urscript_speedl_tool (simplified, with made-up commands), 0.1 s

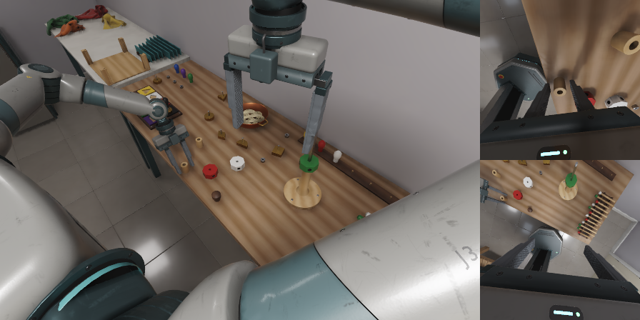R 41 305 345, 0 100 0, 85 0 -53, 128. L -265 779 684, 24 93 -28, 76 0 65, 51. Base. Camera 803, -4 74 67, 100 5 0

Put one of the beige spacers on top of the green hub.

right: speedl(in_tool([0.000, 0.000, 0.000, 0.00, 0.00, 0.00]), a=5)
right: rq_move(0)
left: speedl(in_tool([0.005, 0.007, 0.002, 0.00, 0.00, 0.00]), a=5)
left: rq_move(233)
set_base([0.000, 0.000, 0.00])
